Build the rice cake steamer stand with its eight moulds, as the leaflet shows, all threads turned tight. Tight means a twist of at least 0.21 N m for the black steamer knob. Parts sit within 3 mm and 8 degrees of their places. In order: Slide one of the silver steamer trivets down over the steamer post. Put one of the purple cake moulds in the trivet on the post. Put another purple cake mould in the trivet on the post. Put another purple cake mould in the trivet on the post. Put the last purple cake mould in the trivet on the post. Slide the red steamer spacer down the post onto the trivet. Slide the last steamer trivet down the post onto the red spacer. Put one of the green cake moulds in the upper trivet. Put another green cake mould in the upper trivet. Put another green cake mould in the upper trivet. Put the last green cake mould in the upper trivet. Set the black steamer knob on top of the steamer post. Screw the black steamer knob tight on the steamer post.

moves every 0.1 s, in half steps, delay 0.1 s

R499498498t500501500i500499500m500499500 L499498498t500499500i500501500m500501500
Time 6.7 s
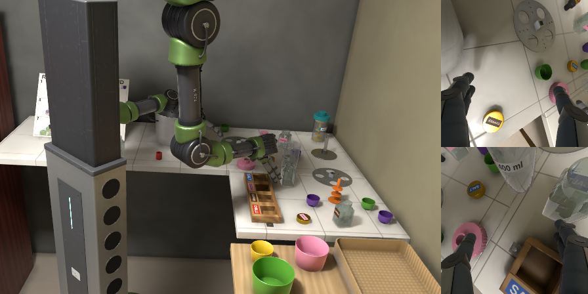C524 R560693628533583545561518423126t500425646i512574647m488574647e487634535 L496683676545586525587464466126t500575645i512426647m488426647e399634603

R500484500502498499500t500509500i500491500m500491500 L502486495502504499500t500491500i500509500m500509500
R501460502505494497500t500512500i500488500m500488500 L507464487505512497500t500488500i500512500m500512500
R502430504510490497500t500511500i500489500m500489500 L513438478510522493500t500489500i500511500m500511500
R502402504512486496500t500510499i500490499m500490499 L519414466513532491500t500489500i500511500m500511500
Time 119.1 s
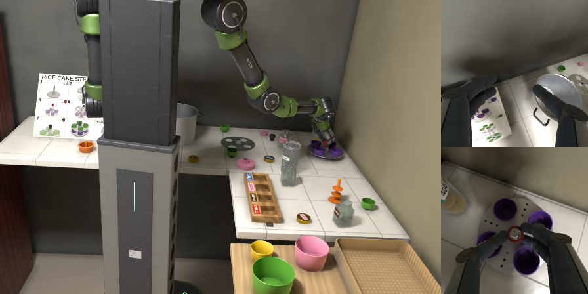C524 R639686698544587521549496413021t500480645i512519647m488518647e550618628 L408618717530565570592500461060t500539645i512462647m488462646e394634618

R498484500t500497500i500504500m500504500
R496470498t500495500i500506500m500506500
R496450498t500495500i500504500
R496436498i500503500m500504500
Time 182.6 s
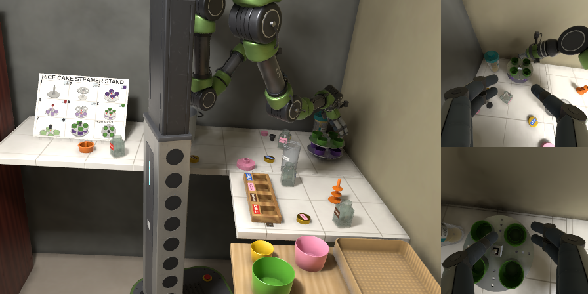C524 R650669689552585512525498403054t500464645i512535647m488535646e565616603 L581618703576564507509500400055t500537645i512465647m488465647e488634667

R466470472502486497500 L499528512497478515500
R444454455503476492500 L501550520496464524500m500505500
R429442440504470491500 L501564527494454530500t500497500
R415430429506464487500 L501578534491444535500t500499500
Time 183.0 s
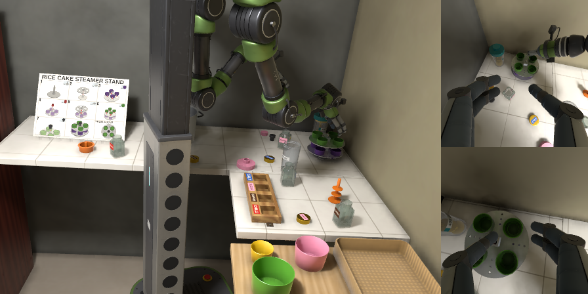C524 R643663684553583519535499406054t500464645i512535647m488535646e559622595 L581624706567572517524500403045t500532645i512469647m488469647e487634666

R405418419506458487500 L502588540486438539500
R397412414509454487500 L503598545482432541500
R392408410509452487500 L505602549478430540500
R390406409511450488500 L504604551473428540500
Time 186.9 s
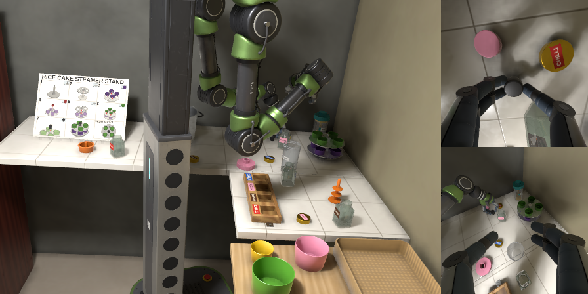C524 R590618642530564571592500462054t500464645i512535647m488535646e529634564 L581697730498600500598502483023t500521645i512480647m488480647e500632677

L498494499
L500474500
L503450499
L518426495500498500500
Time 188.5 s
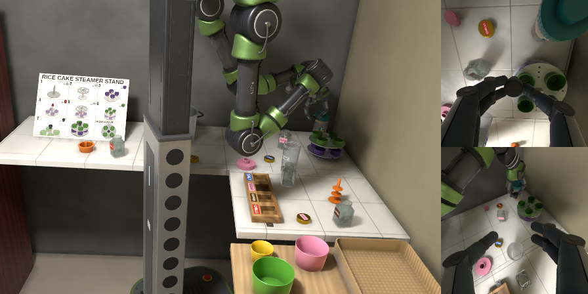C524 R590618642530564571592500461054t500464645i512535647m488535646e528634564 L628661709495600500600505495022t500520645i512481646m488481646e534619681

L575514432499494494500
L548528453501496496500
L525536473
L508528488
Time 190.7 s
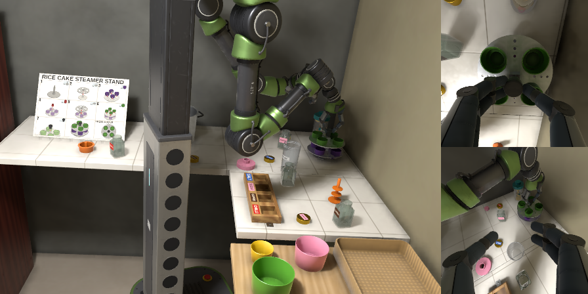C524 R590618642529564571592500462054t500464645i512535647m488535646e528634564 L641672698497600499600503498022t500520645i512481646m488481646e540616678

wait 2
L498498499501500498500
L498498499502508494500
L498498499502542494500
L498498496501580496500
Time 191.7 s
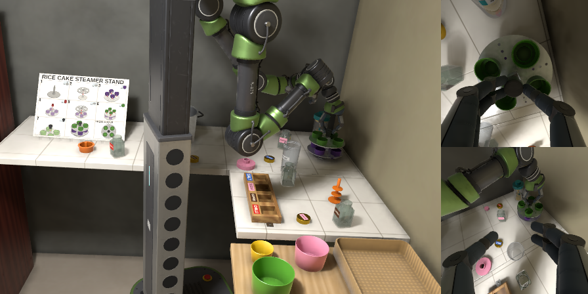C524 R590618642530564571592500461054t500464645i512535647m488535646e528634564 L641672698499600501582502442022t500520645i512481646m488481646e545611683

L498498496498634499500
L497498498497628498500
L498498496498594499500
L498498496498554499500
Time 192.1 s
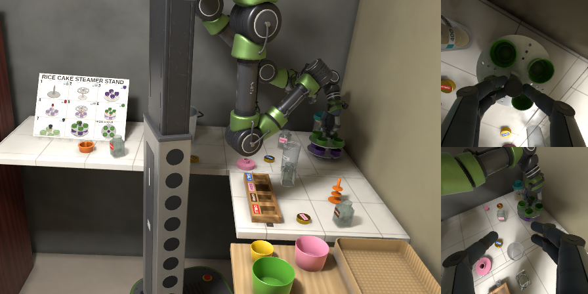C524 R590618642530564571592500461054t500464645i512535647m488535646e528634564 L641672698500600501524501403022t500520644i512481646m488481646e557598688

L498498496
hold
L497498498500502500500
hold
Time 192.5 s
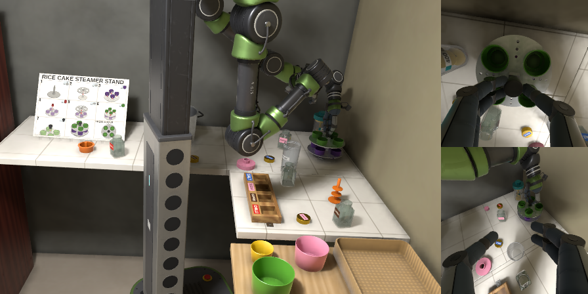C524 R590618642529564571592500462054t500464645i512535647m488535646e528634564 L640672697500600500508500400022t500520644i512481646m488481646e558596689

hold
hold
L498498496t500494498i500506498m500505498
Lt500501500i500501500m500501500
Lt500502500i500499500m500499500
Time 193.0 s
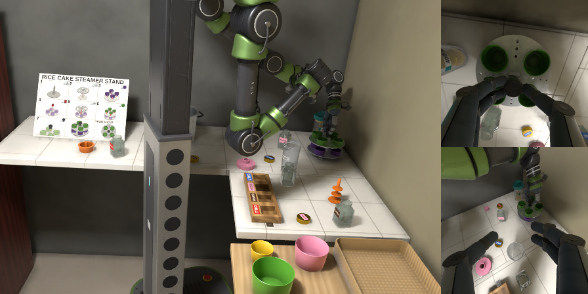C524 R590618642530564571592500461054t500464645i512535647m488535646e528634564 L640672697500600500508500400024t500520645i512480646m488480646e559595689

L498498496500492500500t500503500i500498500m500498500
L499500497500458500500t500504500i500497500m500497500
L501500498502418501500t500507501i500492500m500492500
L500500500500388500500t500507501i500492500m500492500
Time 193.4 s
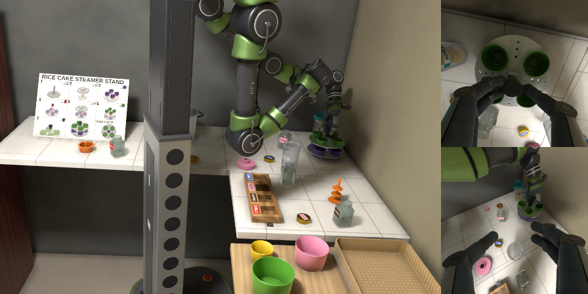C524 R590618642529564571592500461054t500464645i512535647m488535646e528634564 L641672697500600500524500403032t500525645i512476647m488476647e555600688

L498498499500372500500
L498496499499368497500t500503500i500498500m500498500
L498496499499366497500
L500496500499366497500
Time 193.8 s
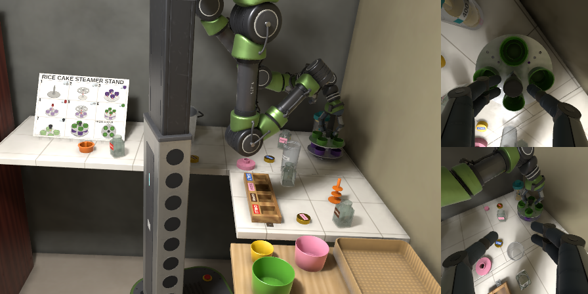C524 R590618642529564571592500462054t500464645i512535647m488535646e528634564 L641672697499600500581501442043t500530645i512470647m488470647e544612683

L501498498499374497500
L501498498499408497500
hold
L498498499501478498500
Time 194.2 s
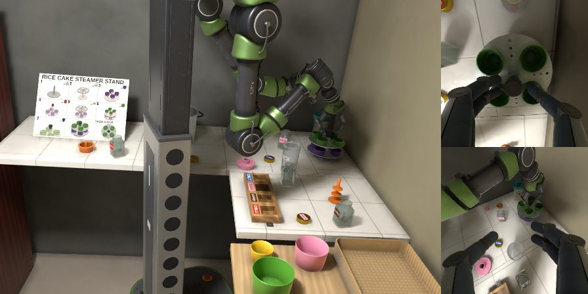C524 R590618642529564571592500462054t500464645i512535647m488535646e528634564 L641672697500600500600500494043t500530645i512470647m488470647e539616678

hold
hold
L498498499
hold
Lt500492500i500509500m500509500
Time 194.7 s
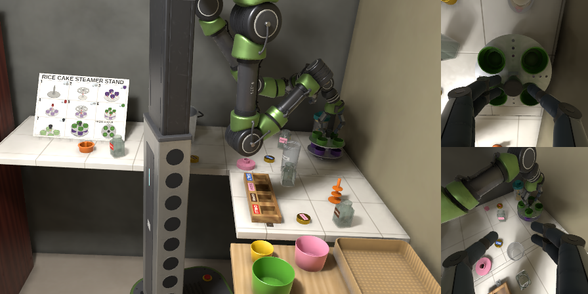C524 R590618642529564571592500462054t500464645i512535647m488535646e528634564 L641672697500600500600500497043t500530645i512470647m488470647e539617678

Lt500499500i500501500m500501500
L497498501t500494499i500505499m500505499
L497496501t500495500i500505500m500505500
Lt500496500i500505500m500505500
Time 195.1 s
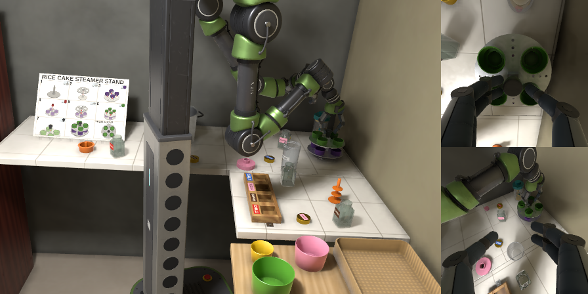C524 R590618642529564571592500462054t500464645i512535647m488535646e528634564 L641672697500600500600500497032t500524645i512476646m488476646e539617678

L497496501t500496500i500504500m500504500
L497498501500506500500t500500501i500501500m500501500
L497498501500518500500t500495499i500504499m500504499
L497498501500542500500t500490497i500508498m500508498
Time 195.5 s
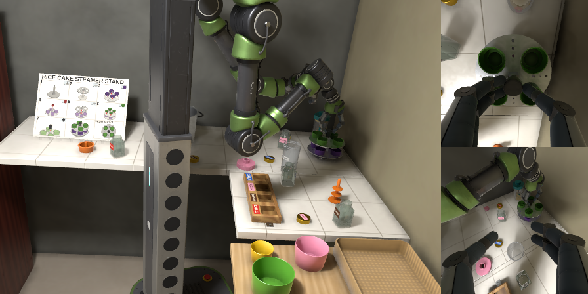C524 R590618642529564571592500462054t500464645i512535647m488535646e528634564 L641672698500600500600500494026t500522645i512478647m488479646e539617678

L498498499500574500500t500487495i500511497m500510497
L498498499500600500500
L497498498498616499500t500487495i500511496m500510497
L497496498498622499500t500488496
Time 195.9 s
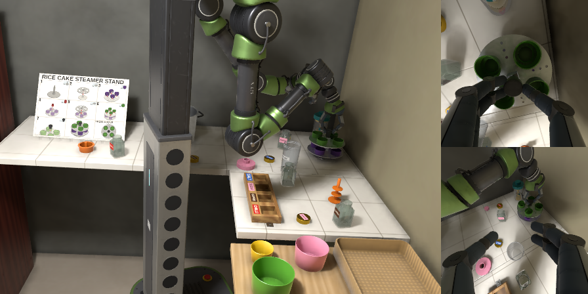C524 R590618642530564571592500461054t500464645i512535647m488535646e528634564 L641672697499600501587501451022t500519644i512479646m488481646e543613682

L497496498498624499500
L497496498498624499500i500511497
L498496499498624499500
L497496498497604501500
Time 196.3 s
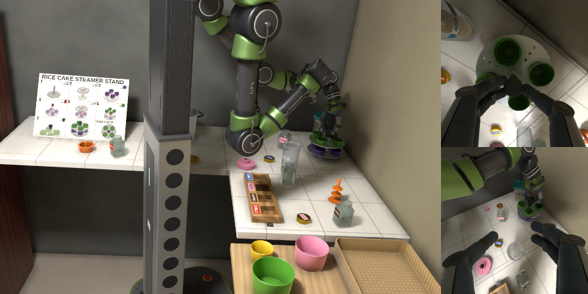C524 R590618642530564571592500461054t500464645i512535647m488535646e528634564 L641672697500600501538501407022t500519645i512480646m488481646e552603687

L498496499497568501500
hold
hold
L497496498
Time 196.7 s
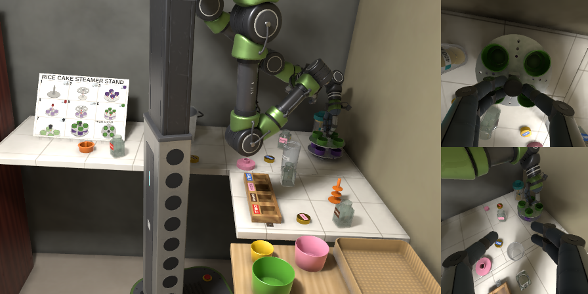C524 R590618642529564571592500462054t500464645i512535647m488535646e528634564 L641672697500600500509500400022t500519645i512480646m488481646e559595689

hold
Lt500491497i500509498m500507498
Lt500497499i500503499m500502499
L495498497t500501500i500499500m500499500
Lt500502500i500498500m500498500
L496498495500494500500t500503500i500497500m500497500
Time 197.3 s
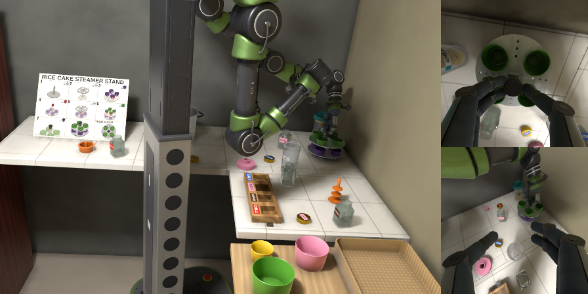C524 R590618642530564571592500461054t500464645i512535647m488535646e528634564 L641672697500600500509500400025t500521645i512478647m488479646e559595689

L496500495500460500500t500504500i500496500m500496500
L497500498501422498500t500508501i500493500m500492500
L496500499501390498500i500493500m500491500
L497498501501374498500t500506500i500496500m500494500
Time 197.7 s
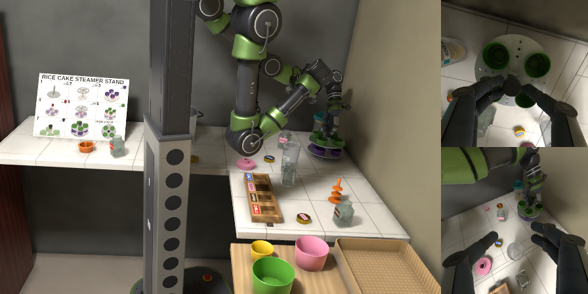C524 R590618642529564571592500461054t500464645i512535647m488535646e528634564 L641672697499600501532501405036t500526645i512472647m488474646e552604687

L498496499498370499500t500503500i500499500m500498500
L498496499498368499500
L499496497499368497500m500501500
L501498498499374497500
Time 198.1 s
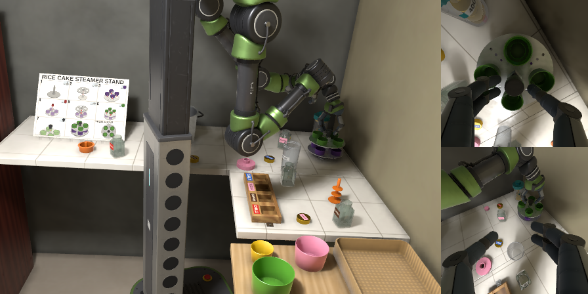C524 R590618642529564571592500462054t500464645i512535647m488535646e528634564 L640672697499600500586501449043t500530645i512470647m488470646e542614681

L501498498499408497500
L501498498499446497500
hold
L498498499
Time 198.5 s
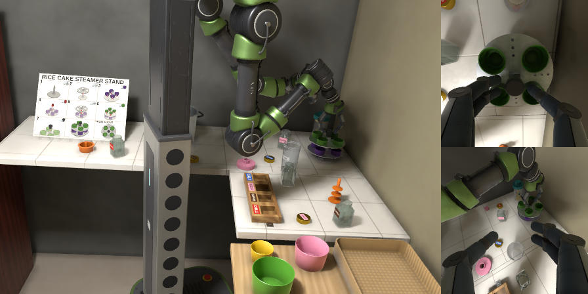C524 R590618642529564571592500462054t500464645i512535647m488535646e528634564 L641672697500600500600500495043t500530645i512470647m488470646e539617678

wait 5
L496498499
hold
hold
hold
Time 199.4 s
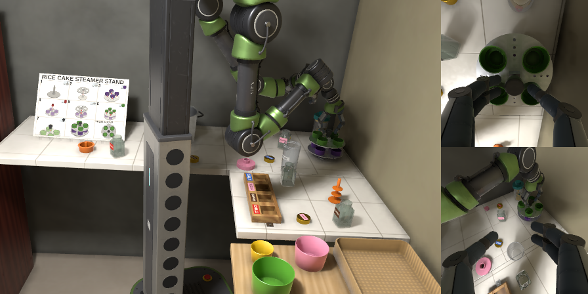C524 R590618642529564571592500462054t500464645i512535647m488535646e528634564 L641672697500600500600500497043t500530645i512470647m488470646e539617678

Lt500496500i500505500m500504500
Lt500489500i500512500m500512500
Lt500497499i500503499m500502499
L499498502t500498500i500503500m500502500
Lt500499500i500502500m500502500
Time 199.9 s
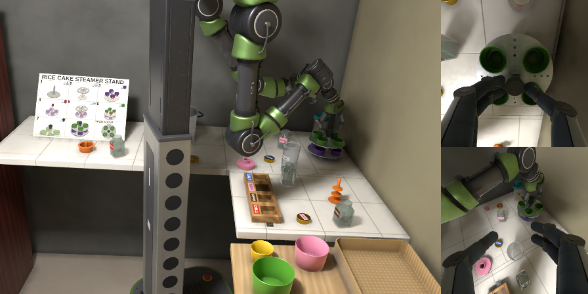C524 R590618642529564571592500461054t500464645i512535647m488535646e528634564 L641672697500600500600500497031t500524645i512477647m488477646e539617678

L499498502500502500500t500493499i500506499m500506500
L499498502501512498500t500488497i500510498m500509498
L497498501500528500500t500501500i500503500m500504500
L497498501500558500500t500497499i500503499m500501499
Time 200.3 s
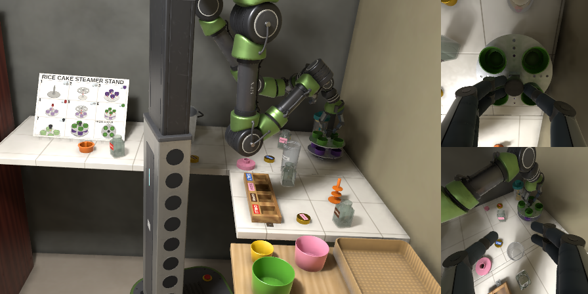C524 R590618642529564571592500461054t500464645i512535647m488535646e528634564 L641672698500600500600500494024t500521645i512480646m488481646e539617678

L496498499500586500500t500491497i500507498m500504499
L497498498500608500500
L497498498498618499500
L497498498498622499500t500489497i500507498m500505499
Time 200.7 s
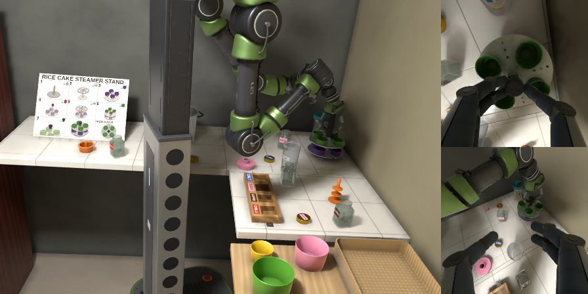C524 R590618642530564571592500461054t500464645i512535647m488535646e528634564 L641672698499600501587501451023t500521645i512481646m488482646e543613682

L497498498498624499500t500488496i500509497m500506498
L495498497498624499500
L495496497498618499500t500493498i500506498m500503499
L495496497497586501500
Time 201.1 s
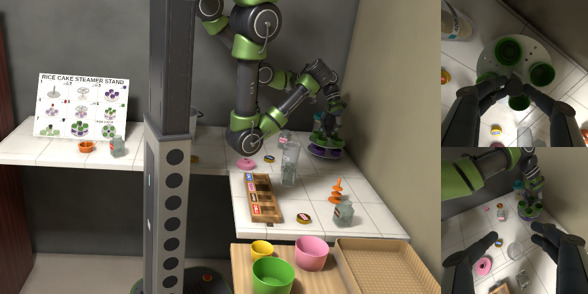C524 R590618642530564571592500461054t500464645i512535647m488535646e528634564 L641672698500600501537501407022t500521644i512481646m488482646e554602687

L495496497497550501500
Li500507498m500504499
hold
Lt500493498i500508498m500505499
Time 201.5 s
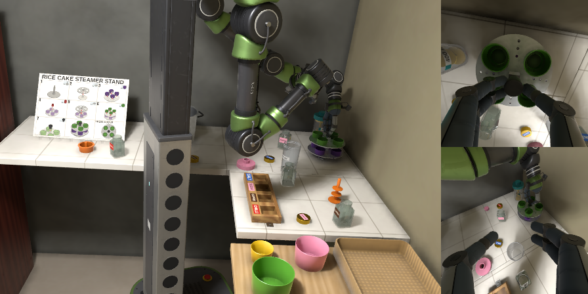C524 R590618642529564571592500462054t500464645i512535647m488535646e528634564 L641672697500600500509500400023t500520645i512480646m488481646e559595689

Lt500491497i500509497m500506498
Lt500495499i500505499m500503499
L498498496t500501500i500500501m500499500
Lt500502500i500498500m500498500
L496498495t500503500i500497500m500497500
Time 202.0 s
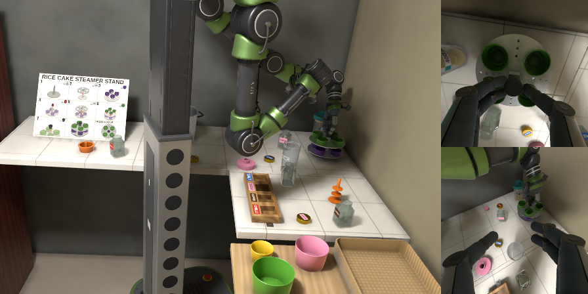C524 R590618642529564571592500462054t500464645i512535647m488535646e528634564 L641672697500600500508500400025t500521645i512479647m488480646e559595689

L496500495501478498500t500504500i500496499m500497500
L498500496501438498500t500507500i500493500m500493500
L498500499501402498500i500493500m500493501
L498498499500380500500t500505500i500495500
